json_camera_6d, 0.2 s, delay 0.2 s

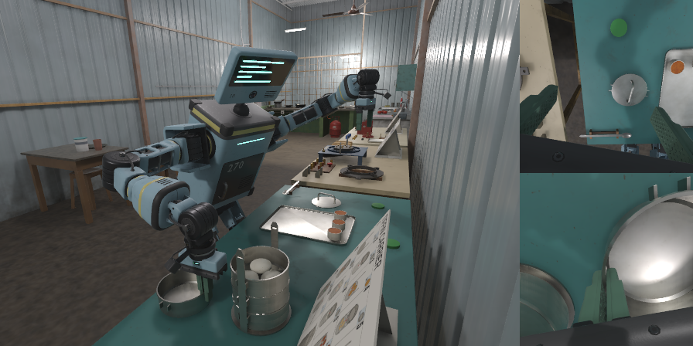R -136 310 726, 3 96 28, -91 -9 41, 4. L 471 -213 1287, 3 96 29, -65 23 -72, 110. Base. Camera 534, -3 -96 -28
{"right": {"position": [-0.136, 0.310, 0.726], "rotation": [-0.416, 0.269, -0.869, -0.909, -0.086, 0.408], "gripper": 0.004}, "left": {"position": [0.471, -0.213, 1.287], "rotation": [0.760, 0.166, -0.628, -0.649, 0.235, -0.723], "gripper": 0.110}, "base": [0.000, 0.000, 0.000]}

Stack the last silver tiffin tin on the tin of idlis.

{"right": {"position": [-0.136, 0.267, 0.710], "rotation": [-0.332, 0.276, -0.902, -0.943, -0.060, 0.328], "gripper": 0.000}, "left": {"position": [0.471, -0.213, 1.287], "rotation": [0.760, 0.166, -0.628, -0.649, 0.235, -0.723], "gripper": 0.110}, "base": [0.000, 0.000, 0.000]}
